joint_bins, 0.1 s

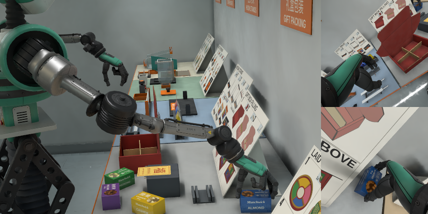R joints 44 45 -53 49 35 -43 44, 576 -502 49, -4 -7 -100, 86 -51 1, 89, tips 15 -5 125, 24 99 126, 6 98 125, -10 40 64, -21 39 57. L joints 30 87 -33 123 83 -52 6, 417 281 293, -1 -1 -100, -87 50 0, 45, tips 15 -17 125, 24 -77 126, 7 -77 126, -10 -41 66, -21 -39 59. Torso joints 406. Base. Camera -198 -1546 697, 40 88 -26, 90 -43 -6

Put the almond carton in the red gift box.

128 129 128 129 128 127 128 195 128 128 128 128 128 128 128 127 128 128 128 127 129 128 127 128 128 128 128 128 128 128 118 128 128 128 128 128 128 128 128 128 128 128 128 128 128 128 128 128 128 128
